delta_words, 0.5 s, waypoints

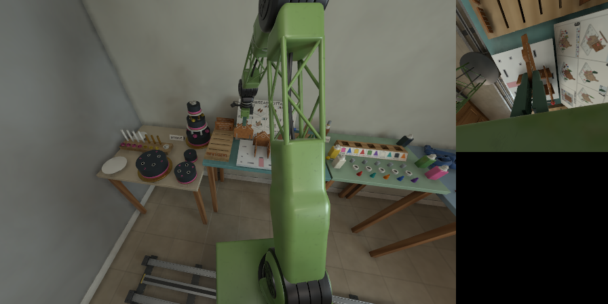R 103 574 798, 0 100 0, 16 0 99, 5. Base. Camera 1633, 0 71 70, 100 0 0

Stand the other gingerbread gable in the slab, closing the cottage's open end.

R right 124 down 8 near 87 tipaway 0 close 5
